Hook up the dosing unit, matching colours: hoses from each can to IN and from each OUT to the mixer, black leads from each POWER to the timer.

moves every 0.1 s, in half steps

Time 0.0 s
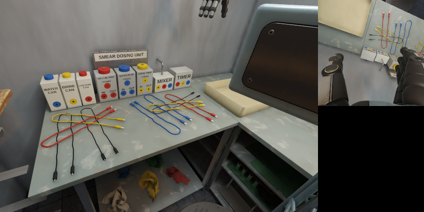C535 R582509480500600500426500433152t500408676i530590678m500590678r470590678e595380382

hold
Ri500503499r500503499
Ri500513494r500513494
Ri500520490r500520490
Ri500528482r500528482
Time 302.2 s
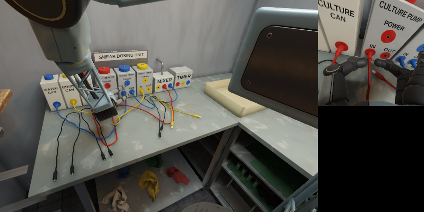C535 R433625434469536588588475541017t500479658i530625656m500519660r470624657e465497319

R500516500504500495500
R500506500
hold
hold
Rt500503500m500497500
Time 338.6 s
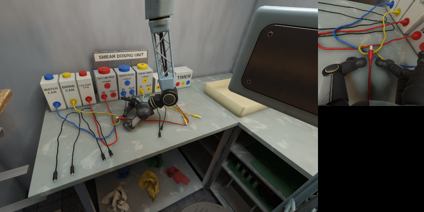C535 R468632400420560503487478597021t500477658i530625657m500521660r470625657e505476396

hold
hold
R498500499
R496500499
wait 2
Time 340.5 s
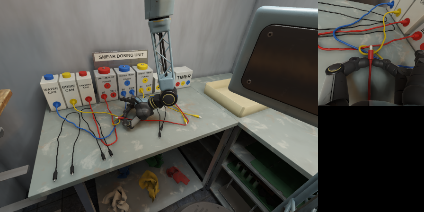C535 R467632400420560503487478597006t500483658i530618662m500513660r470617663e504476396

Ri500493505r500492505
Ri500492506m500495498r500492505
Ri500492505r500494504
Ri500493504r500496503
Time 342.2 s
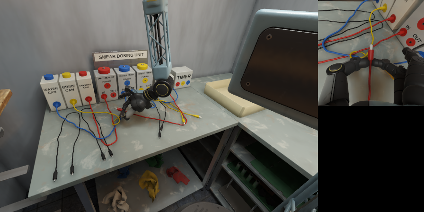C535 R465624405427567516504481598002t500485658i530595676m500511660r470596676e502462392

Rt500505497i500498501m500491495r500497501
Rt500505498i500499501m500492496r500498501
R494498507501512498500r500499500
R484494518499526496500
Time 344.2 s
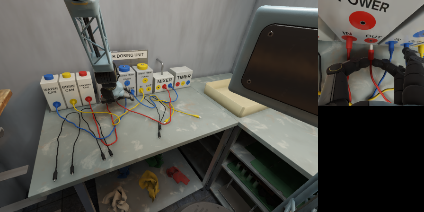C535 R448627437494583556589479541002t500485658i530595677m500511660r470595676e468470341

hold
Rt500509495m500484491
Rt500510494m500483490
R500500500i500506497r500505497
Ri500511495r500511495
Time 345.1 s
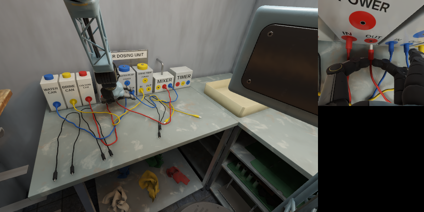C535 R448627437493583556589479541002t500485658i530611668m500511660r470609669e468470340

Ri500510493r500510493
Ri500508493r500510493
R502500501500502500500i500509493r500510493
hold
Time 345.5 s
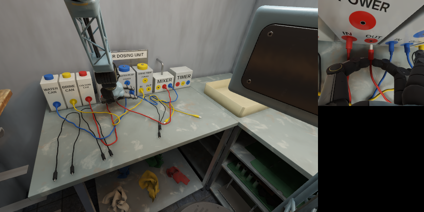C535 R448627437493583556589480541002t500485658i530622660m500511660r470618663e468470341

hold
hold
hold
R504498501501502498500
hold
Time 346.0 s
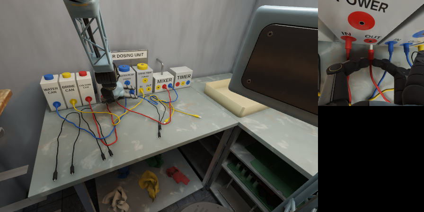C535 R448627437494583556589479540002t500485658i530624658m500511660r470619662e468470340

hold
hold
R501502502498500501500
R501502502494498507500
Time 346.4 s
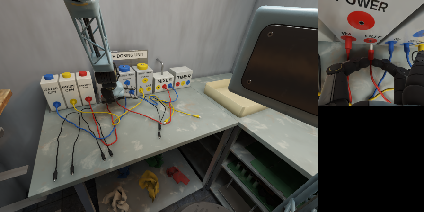C535 R448627437493583555589481540002t500485658i530624658m500511660r470620661e468470341

R501502502493498508500
R498500506493496508500
R493500504493496508500
R492498506494498507500
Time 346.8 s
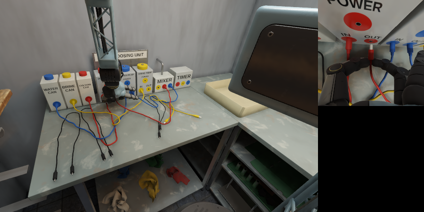C535 R448627437488585551590488542002t500485658i530624658m500511660r470622660e476463358

R495498509
hold
R497500503
R497500503
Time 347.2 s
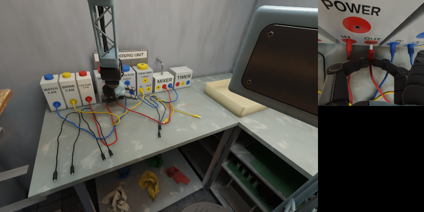C535 R448627438487585550590489542002t500485658i530624658m500511660r470623659e477462360

hold
hold
R496500505
R493502508499498502500
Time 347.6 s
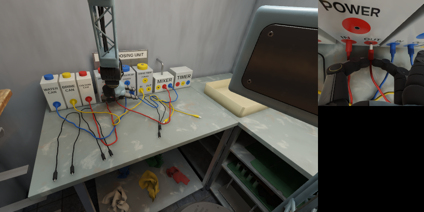C535 R448627438487586550590489542002t500485658i530624658m500511660r470623659e477463360

R493502510
R495500511
R494498513
R494498515
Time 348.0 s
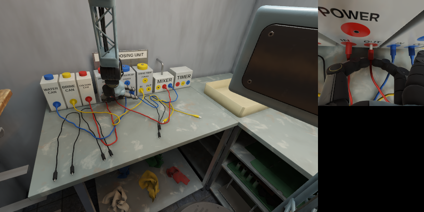C535 R447628440487586550591490541002t500485658i530624658m500511660r470624658e478463361

R494500515
R493498517
R491498518
R491498518
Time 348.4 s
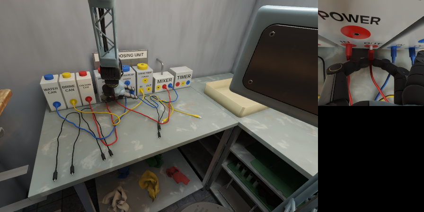C535 R446628440487586550590490541002t500485657i530624658m500511660r470624658e477464361

R491498518
R492498521
hold
Ri500503497r500503497
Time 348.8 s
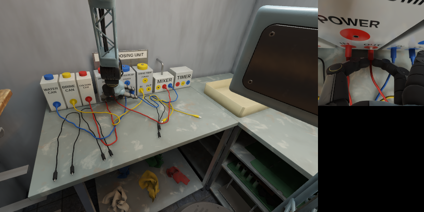C535 R446628441487586550591490541002t500485657i530624658m500511660r470625657e478465361

Rt500508495r500503497
R494498515i500503497
Ri500504497r500499501
hold
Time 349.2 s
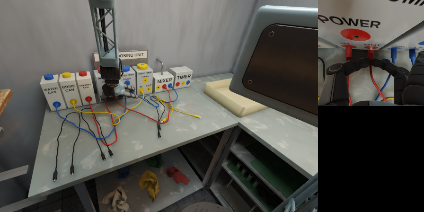C535 R446628441486586550590490542002t500485657i530626656m500511660r470628654e478464361

Rt500499501i500499500m500503501r500497503
R497498510t500495501i500499501m500508501r500496503
R498498506t500495501m500509500r500496504
R499498504t500494501m500507500r500496503
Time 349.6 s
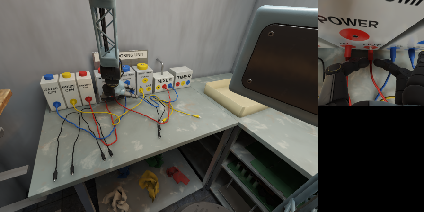C535 R446628441486585550591490541012t500483657i530625656m500518660r470626656e478464362

R497498503504496501500m500502500r500496503
R498500501518492501500m500499500r500496503e499506498
R496500499533488501500t500496501m500498500
R495502496543486502500m500498500r500500499
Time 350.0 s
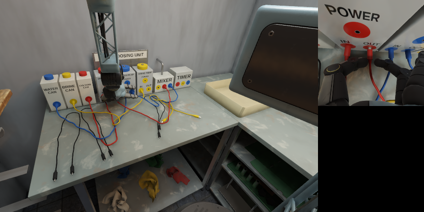C535 R447627441484576563590484542015t500480658i530625656m500518660r470622659e476466359

R496504493549484502500r500501499
R496506493554482501500r500501498
R498508491554480499500r500502497e470602425
R498506491551480498500r500502496e478600427
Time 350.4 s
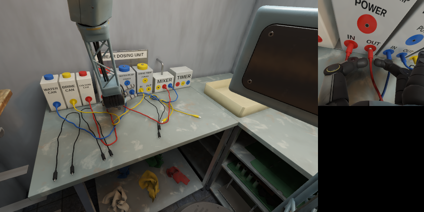C535 R447627440477549584587471541014t500480657i530625657m500517660r470622659e471481347

R500504494544484498500t500498502r500503495e487592438
R499500498530488498500r500504494
R499500498r500506492
R498498501508494494500r500508490
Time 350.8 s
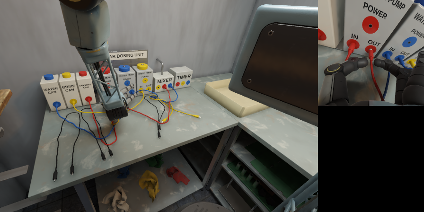C535 R447626440473535590586467539013t500480658i530625657m500517660r470620661e469492340

Rr500510488
Rr500512486
Rr500513484
Rt500501500m500498500r500509490
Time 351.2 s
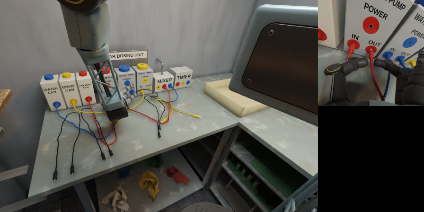C535 R446626440472534590585466540013t500481658i530625657m500517660r470623659e469493339

Rt500505500m500495500r500504496
Rr500502498
Rt500504500m500495500r500502498
Rt500504500m500494500
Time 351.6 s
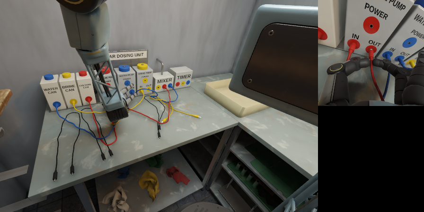C535 R447626439472534590585466540004t500486658i530625657m500513661r470622660e469493339

hold
Rt500504500m500494499r500503497
Rt500505500m500499499
Rt500502499
R498498506t500503497i500497502m500492495r500503498
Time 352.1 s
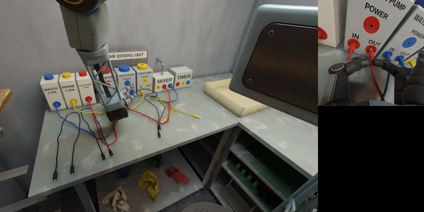C535 R447626439472534590585465540002t500488659i530625657m500513662r470621661e469493339

R498498508i500496504r500502498
R496498515i500495504m500491496r500501499
R491496522r500498501
R488492528i500498501r500496503
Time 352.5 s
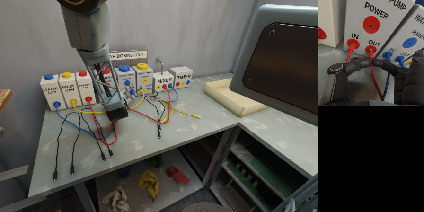C535 R447626440472534590585465540002t500487657i530621661m500512660r470622659e469493339

R486492533t500504498m500491496r500495504
R485490531t500505498i500505496m500490496
R485492529t500506498i500505496r500494505
R487496532i500504497m500489496r500494505
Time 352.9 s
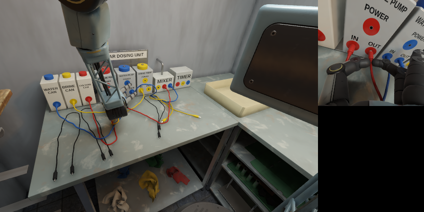C535 R446626441473534590585464540003t500486657i530617664m500512660r470622659e469493340

R490498533
R486496533t500507498i500501499m500487495r500493506
R484494533
Rt500509497m500486494
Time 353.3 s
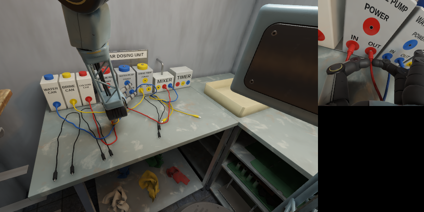C535 R446626441473534590585464539003t500486657i530619662m500512659r470622659e469493340

R487494532i500498501m500485494r500495504
R490496526
R492496519t500510496i500496503m500484492
R492496519i500495503m500483492r500494505
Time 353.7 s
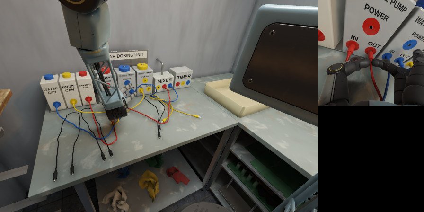C535 R446626441473534590585464539002t500486657i530615664m500512660r470621660e469493340

hold
Rt500511495i500497502m500482491
Ri500499501m500481490r500495504
Rt500512494i500507495m500481489r500494504
Ri500514489r500486510
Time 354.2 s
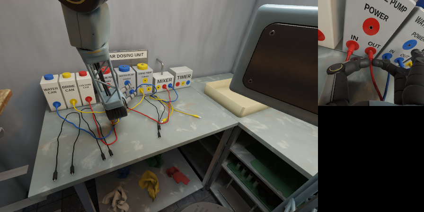C535 R446626441473534590585464539002t500486657i530615665m500511660r470621660e469493340

Rr500480514
Rr500478514
Rr500480513
Rr500483511
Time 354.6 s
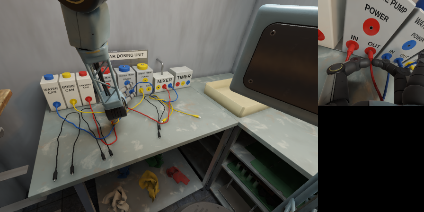C535 R446626441474534590584463539002t500486657i530625656m500511660r470613666e469493340

Ri500501499r500483510
hold
hold
hold
